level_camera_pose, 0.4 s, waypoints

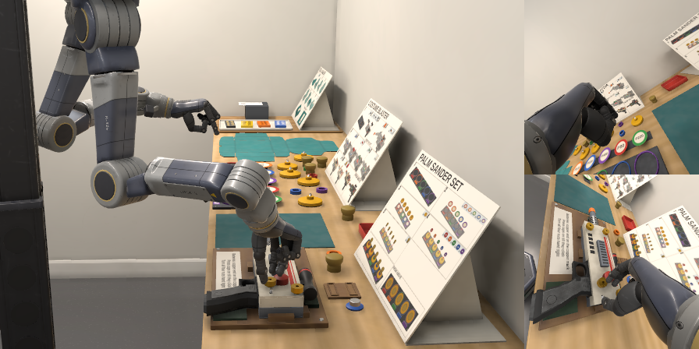R 22 527 1179, 0 100 1, 52 -1 85, 30, tips 15 24 124, 24 69 126, 6 69 125, -10 41 66, -21 39 59. L -128 394 1843, 64 76 4, -76 64 -4, 0, tips 21 -44 80, 17 -48 124, 6 -44 74, -10 -40 66, -22 -39 59. Base. Camera 614, 0 27 96, 100 -1 0
R505632545500600501552499585030t500500500i500500500m500500500r500500500l500500500 L468598711564576504424564496000t500500500i500500500m500500500r500500500l500500500 B500500500

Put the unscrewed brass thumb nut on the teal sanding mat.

R506632547500600500596500529030i500500499l499500499 L468599711564576504424564496000t500500501
